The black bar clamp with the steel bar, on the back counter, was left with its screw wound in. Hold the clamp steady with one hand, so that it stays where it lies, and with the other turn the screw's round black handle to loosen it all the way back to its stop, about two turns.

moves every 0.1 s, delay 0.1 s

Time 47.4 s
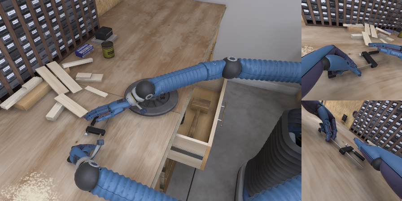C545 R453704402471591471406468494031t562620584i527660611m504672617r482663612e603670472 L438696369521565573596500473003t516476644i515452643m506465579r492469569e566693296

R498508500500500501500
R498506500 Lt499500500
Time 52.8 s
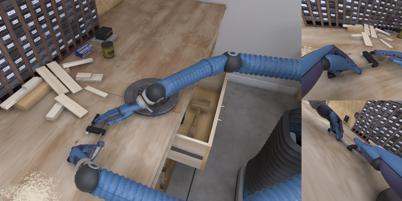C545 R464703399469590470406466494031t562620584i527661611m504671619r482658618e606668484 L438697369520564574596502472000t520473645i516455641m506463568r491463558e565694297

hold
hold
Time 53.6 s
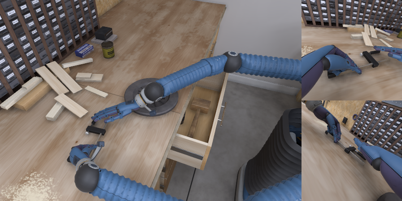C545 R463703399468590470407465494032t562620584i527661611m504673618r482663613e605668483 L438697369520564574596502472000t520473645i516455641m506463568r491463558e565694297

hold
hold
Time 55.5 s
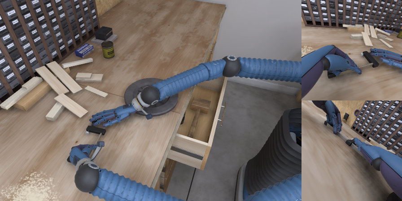C545 R461711402471591471406467493033t562620584i526658614m503678609r480671601e605671482 L438697369520564574596502472000t520474645i516456641m506463568r491464558e565694297

R516501495m502491512r501486517
R514502495m502490513r502485519
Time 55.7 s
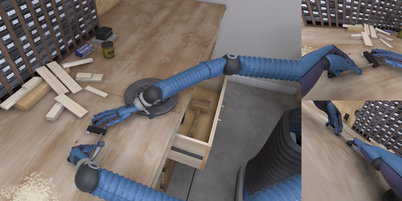C545 R464710401471591471406468493034t562620584i527660612m504678609r479671601e606670485 L438697369520564574596502472000t520474645i516456641m506463568r491463558e565694297

R509497497m500490512r502484519
R501488500m500495506r500484517
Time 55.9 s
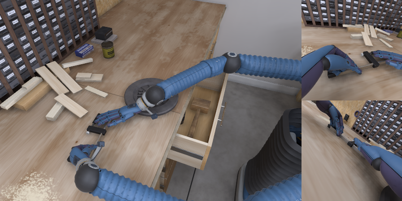C545 R466710400470591471406467493030t562620584i527660611m505670620r482663612e606670487 L438697369520564574596502472000t520474645i516456641m506463568r491463558e565694298

R493481501499500500500m499502498r500493506
R489482501499501504500m499504495r500502498
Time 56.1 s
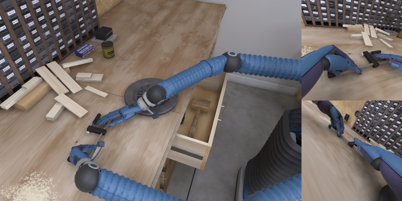C545 R466707400472591471405468493029t562620584i527660611m505667623r482653623e606668485 L438697369520564574596502472000t520474645i516456641m506463568r491463558e565694297

R492490502499501504500m500504495r500509491 L500523501
Rr500509491
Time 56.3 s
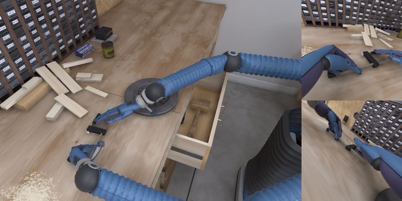C545 R463703400468590470407465494030t562620584i527660611m504671619r482655620e606667485 L438697369520564574596502472000t520474645i516456641m506463568r491463558e565694297

Rm500501499r500506494
R500501500
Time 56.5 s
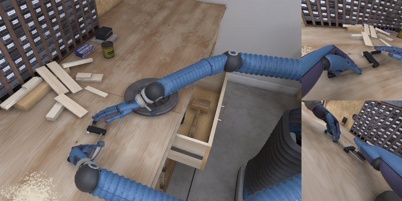C545 R463703401467590470407464495031t562620584i527660611m504672618r482661614e606667485 L438697369520564574596502472000t520474645i516456641m506463568r491464558e565694297

Rr500501499
R500498500 L501519501t499480499i503516492
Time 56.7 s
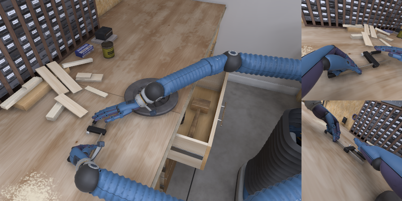C545 R463703400467590470407464495031t562620584i527660611m504672618r482663612e606667485 L438697369520564574596502472000t520474645i516456641m506463568r491463558e565694297

R500493501 L502512501t500501500i500501500
R502487501 L502507501i501500500
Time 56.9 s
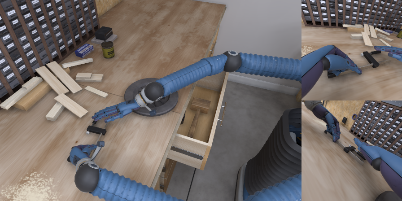C545 R463702400468590470407464495031t562620584i527660611m504672618r482663612e606667485 L438697369520564574596501472001t520476645i515456640m507463567r491464558e565694297

R504482501 L502502501i501499500
R508478502 L503500500t499498500i500498500
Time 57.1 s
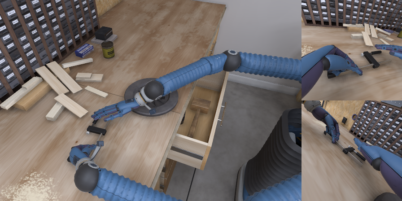C545 R463699400468590470407465494031t562620584i527660611m504672618r482663612e606665486 L438697369521565573596500473004t521478645i516456640m507463567r491464558e565694297

R510477503 L503499500t499499500i500498500
R513479503 L503497500t499503500i500494500m500500501r500500501
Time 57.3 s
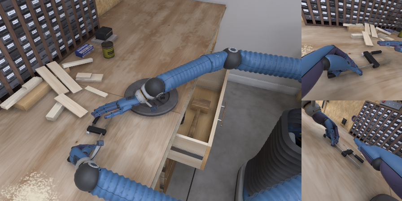C545 R464694401467590470407464495031t562620584i527660611m504672618r482663612e607662488 L438697369521565573596500473004t520478645i516454640m507463567r491464558e566694296

R515479503e503497507 L503492500t496508500i499484501m500500502r501503504
R517481503 L504484500t495513499i499480501m500504506r501505507
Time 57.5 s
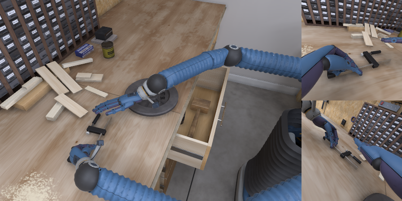C545 R467690401467590470407464494031t562620584i527660611m504672618r482663612e608659491 L438695369521564574596500473011t519481645i516447641m506463568r491465559e566693296

R517484504 L505475499t496512499i499483501m500501505r500504509
R517487502 L508469498t498511499i500488501m500503506r500501507e498487500
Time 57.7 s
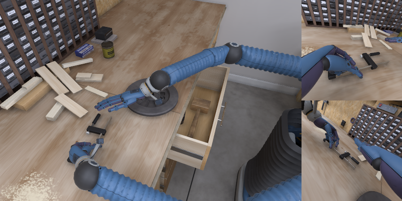C545 R470686402467590470407464495031t562620584i527660611m504672618r482663612e609658494 L439690369521564574596500473025t517490644i515434641m506466572r492469565e566691295

R516488503 L512466496t499510499i500490501m500502505r500500505
R515489503 L518463494t499510498i500490500m500502505
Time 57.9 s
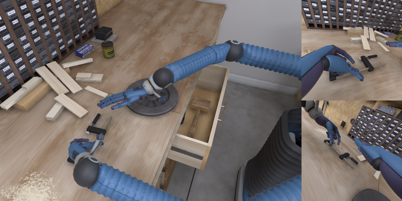C545 R474683402467590470407464495031t562620584i527660611m504672618r482663612e610656497 L441683368521564574596500473034t516496644i515427642m506467575r491469569e566688293

R513491503 L524462492t499505499m500500503
R510495502 L528464491m500500503
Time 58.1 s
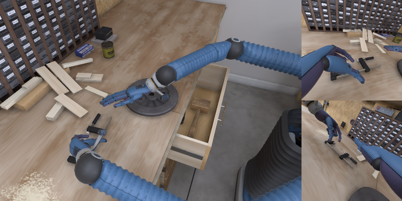C545 R476681403467590470407464495031t562620584i527660611m504672618r482663612e611655500 L445675367521564574596500473042t516501643i515421642m506467577r492469570e568686289

R506498501 L530469490t499499500m500499502
L524478492t499498500m500499502e507497484
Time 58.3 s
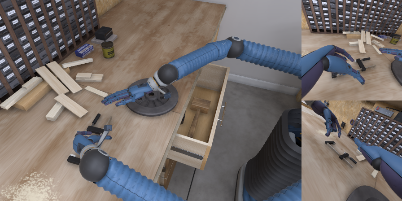C545 R477680403467590470407464495031t562620584i527660611m504672618r482663612e611654500 L452668365520564574596500473042t515501643i515420642m506467578r492469570e570686283

L513489496t500497500m500499502
Lt500497500
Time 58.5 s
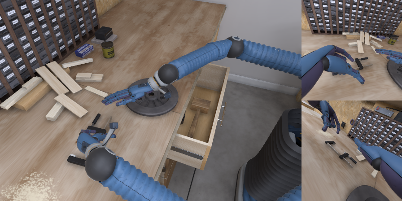C545 R477680403467590470407464495031t562620584i527660611m504672618r482663612e612654501 L455666363520564574596500473041t515499643i515420642m506466579r492469570e571685280

R501501501
L500500501
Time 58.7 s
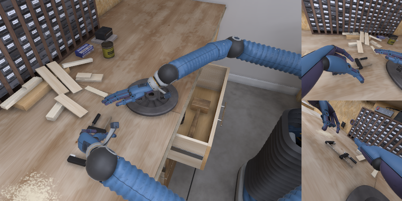C545 R477681403468590470407464495031t562620584i527660611m504672618r482663612e611654500 L454666363521564574596500473039t516497643i515420642m506466580r492469570e571685280

hold
L502499501
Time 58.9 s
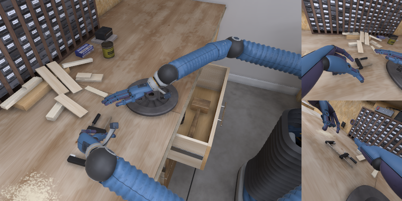C545 R477681403468590470407464494031t562620584i527660611m504672618r482663612e611654500 L454666363521564574596500473039t516497643i515420642m506466580r492469570e571685281

R502498501
R502498501 L501500501
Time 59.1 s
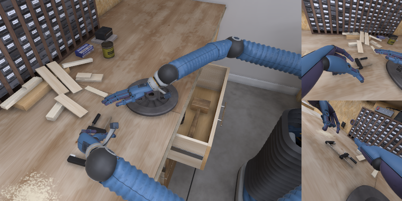C545 R477681403468590470407464494031t562620584i527660611m504672618r482663612e611654501 L455666363521564574596500473039t516497643i515420642m506466580r492469570e571685280

hold
R502499501
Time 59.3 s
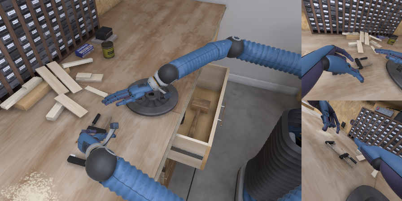C545 R477680403468590470407464495031t562620584i527660611m504672618r482663612e612654501 L454666363521564574596500473039t516497643i515420642m506466580r492469570e571685281

L502499500
hold
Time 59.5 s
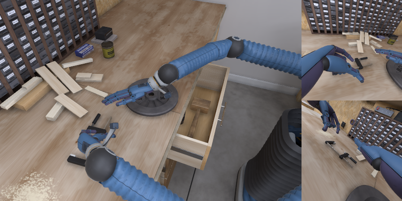C545 R478680403468590470407464495031t562620584i527660611m504672618r482663612e612654501 L454666363521564574596500473039t516497643i515420642m506466580r492469570e571685280

hold
hold
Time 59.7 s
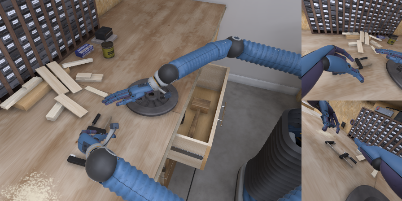C545 R478680403468590470407464495031t562620584i527660611m504672618r482663612e612654501 L454666363521564574596500473039t516497643i515420642m506466580r492469570e571685280

L501499501
hold
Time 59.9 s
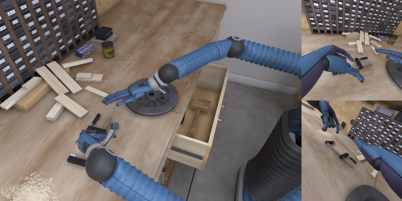C545 R478680403468590470407464495031t562620584i527660611m504672618r482663612e612654501 L454666363521564574596500473039t516497643i515420642m506466580r492469570e571685280

hold
hold
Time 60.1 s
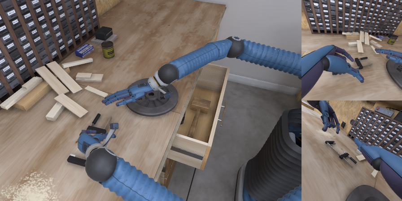C545 R478680403468590470407464495031t562620584i527660611m504672618r482663612e612654501 L454667363521564574596500473039t516497643i515420642m506466580r492469570e571685280

hold
hold
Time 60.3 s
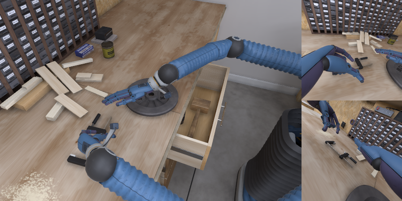C545 R478680403468590470407464495031t562620584i527660611m504672618r482663612e612654501 L454667363521564574596500473039t516497643i515420642m506466580r492469570e571685280

done
